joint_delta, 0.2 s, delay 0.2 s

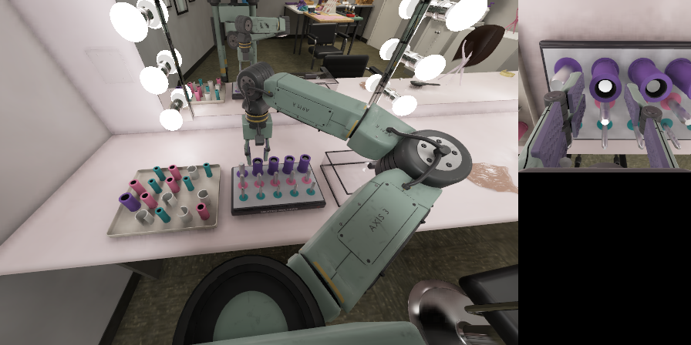R joints 64 104 -77 112 -73 97 -130, 665 -45 124, 0 0 -100, 0 -100 0, 44. Torso joints 568. Base. Head -6 49. Camera 234 -8 534, 66 -7 -75, -10 -100 0

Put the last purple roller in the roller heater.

R418530512520534492607500 B500500500
